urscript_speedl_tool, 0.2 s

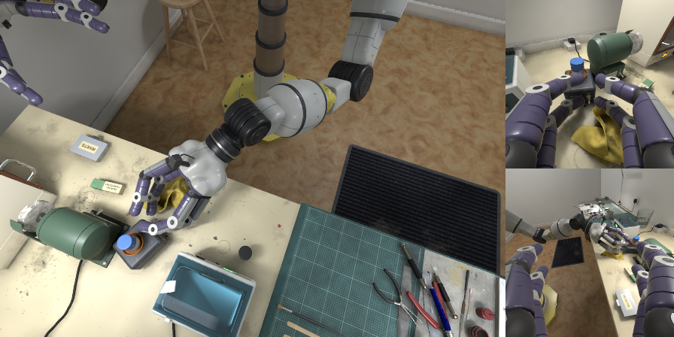R -434 407 452, 83 33 -44, -49 8 -87, 202, tips 29 -117 235, 29 116 235, -29 116 235, -29 -116 235. L -262 615 125, -73 37 -57, -62 0 79, 22, tips 29 24 234, 29 -23 234, -29 -23 234, -29 23 235. Camera 682, -1 92 38, 100 1 0

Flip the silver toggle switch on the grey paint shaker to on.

speedl(in_tool([0.000, 0.000, 0.000, 0.00, 0.00, 0.00]), a=5) # right
rq_move(0) # right
set_thumb([0.000, 0.000, 0.000]) # right
set_index([0.000, 0.000, 0.000]) # right
set_middle([0.000, 0.000, 0.000]) # right
set_ring([0.000, 0.000, 0.000]) # right
speedl(in_tool([-0.036, -0.002, 0.019, -0.04, 0.00, 0.02]), a=5) # left
rq_move(227) # left
set_thumb([0.000, 0.000, 0.000]) # left
set_index([0.000, 0.000, 0.000]) # left
set_middle([0.000, 0.000, 0.000]) # left
set_ring([0.000, 0.000, 0.000]) # left
